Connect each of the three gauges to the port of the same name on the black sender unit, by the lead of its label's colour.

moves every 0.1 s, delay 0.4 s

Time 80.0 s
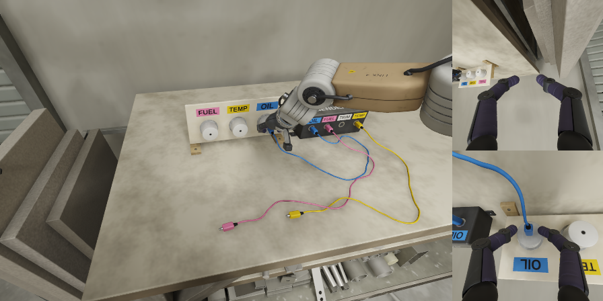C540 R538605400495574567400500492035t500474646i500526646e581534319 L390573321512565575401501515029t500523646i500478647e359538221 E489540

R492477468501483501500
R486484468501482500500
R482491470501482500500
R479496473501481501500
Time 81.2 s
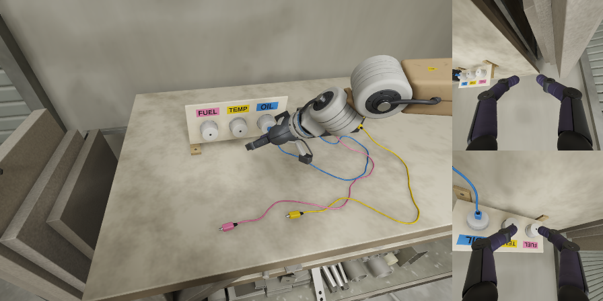C540 R522594369455571554423500436035t500474646i500526646e603529310 L390573321512565575401501515029t500523646i500478647e359538221 E489540

R489502462500481502500
R490503459500481502500e507504496
R492505458501481502500e507504496
R493508460500482502500
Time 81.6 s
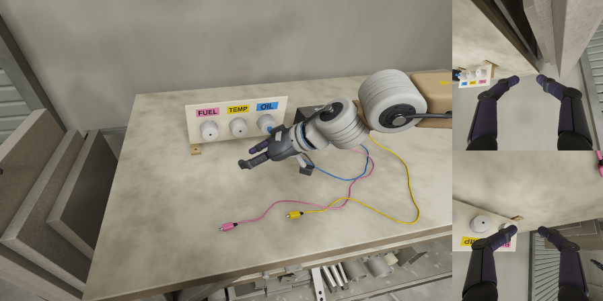C540 R514595354439569539446500416035t500474646i500526646e607531309 L390573321512565575401501515029t500523646i500478647e359538221 E489540

R494513463500482502500
R495516470500483502500
R497518478500485501500
R499519486500488501500
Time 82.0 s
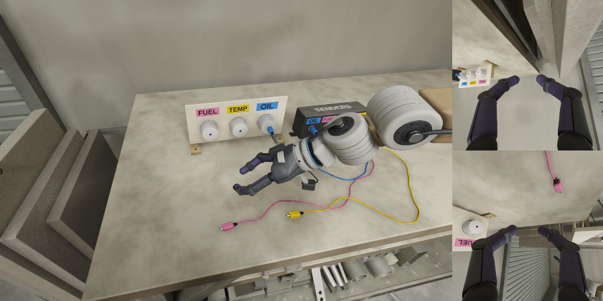C540 R510596338429567524469500405035t500474646i500526646e611533307 L390573322512565575401501515029t500523646i500478647e359538221 E489540

R500517492500491501500
R501514496500494501500
R501507498
R501502499500499500500
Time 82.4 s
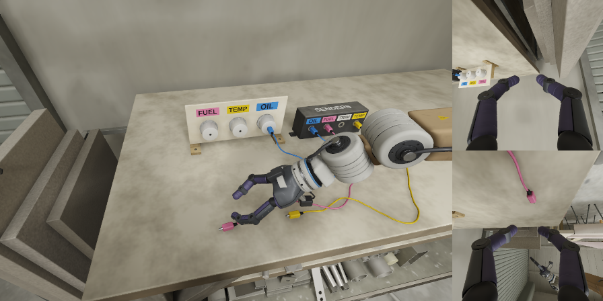C540 R507604324424565504495500400035t500474646i500526646e611539307 L390573322512565575401501515029t500523646i500478647e359538222 E489540

hold
hold
hold
R498506500
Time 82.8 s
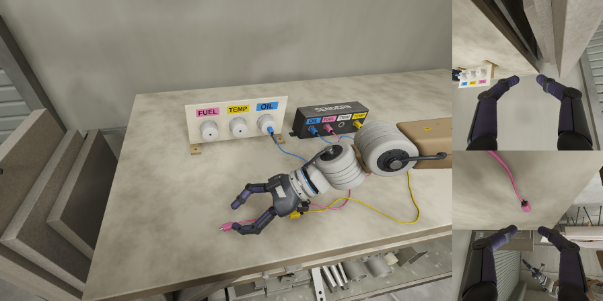C540 R507610323423564498502500400035t500474646i500526646e610543308 L390573322512565575401501515029t500523646i500478647e359538221 E489540

R496514501
R495518502
R496517501
R498513500
R500511500e495503503
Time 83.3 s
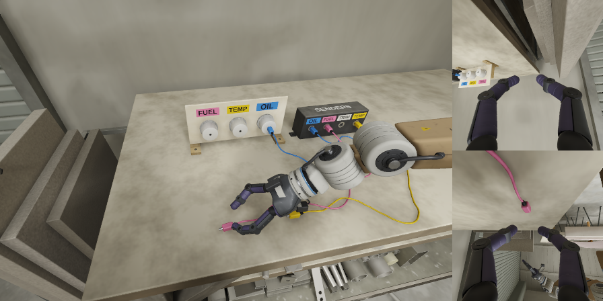C540 R506611323424564498503500400035t500474646i500526646e610543309 L390573322512565575401501515029t500523646i500478647e359538222 E489540

R501510499e494504503
R501508499
R501504499
hold
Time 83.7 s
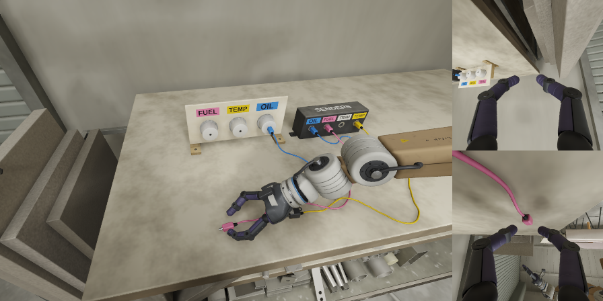C540 R504618324424564498503500400035t500474646i500526646e607548310 L390573322512565575401501515029t500523646i500478647e359538221 E489540

hold
Rt500505500i500496500
R501499499
Rt500505500i500496500
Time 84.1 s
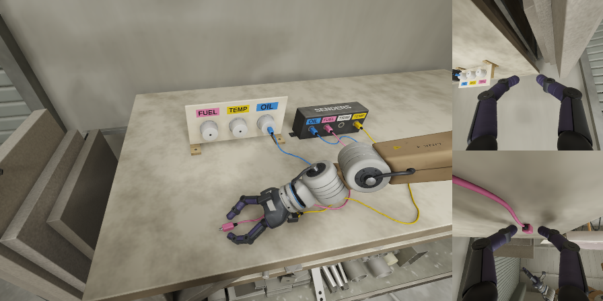C540 R504622324424564498503500400035t500474646i500526646e606550311 L390573322512565575401501515029t500523646i500478647e359538221 E489540

R501500499t500505500i500496500
Rt500505500i500496500
Rt500505500i500496500
Rt500505500i500496500
Rt500505500i500496500
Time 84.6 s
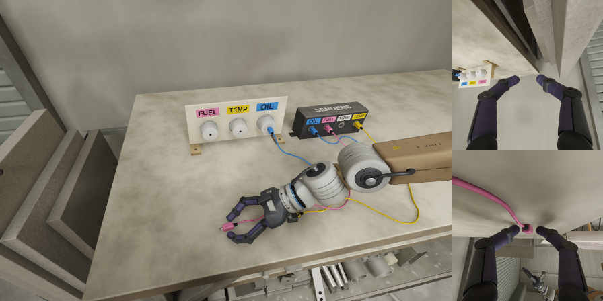C540 R504622324424564498503500400027t500479646i500522646e606550311 L390573322512565575401501515029t500523646i500478647e359538221 E489540

Rt500505500i500496501
Rt500506500i500496501
Rt500506497i500492497
Rt500519490i500474486
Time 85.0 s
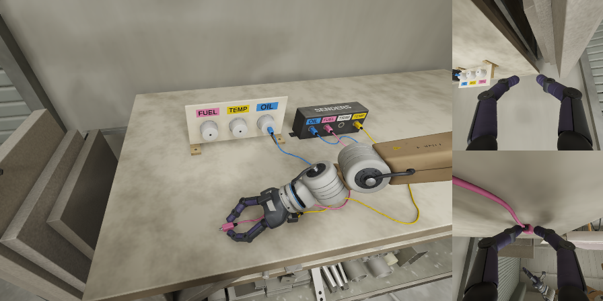C540 R504622324423564498502500400018t500483646i500518646e606550311 L390573322512565575401501515029t500523646i500478647e359538221 E489540

Rt500529482i500459472
Rt500529482i500458471
Rt500523488i500465479
Rt500516492i500473485
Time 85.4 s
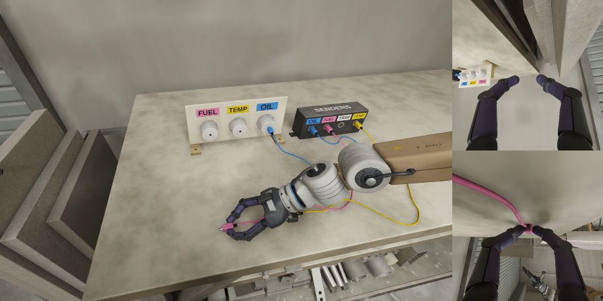C540 R504622324423564498502500400012t500486647i500516647e606550311 L390573322512565575401501515029t500523646i500478647e359538221 E489540

Rt500512494i500478489
Rt500516493i500473486
Rt500520490i500469482
Rt500523488i500465479
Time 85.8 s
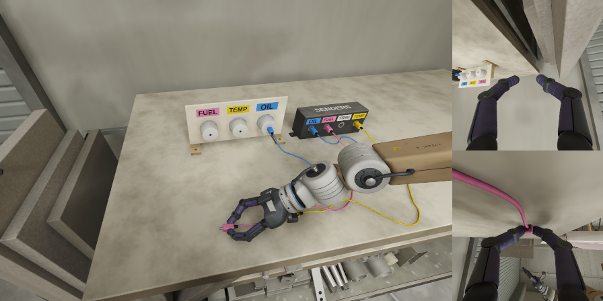C540 R504623324423564498503500400008t500489645i500514646e606550311 L390573322512565575401501515029t500523646i500478647e359538221 E489540

Rt500526485i500462474
Rt500521489i500468481
Rt500515493i500476487
Rt500513494i500478489
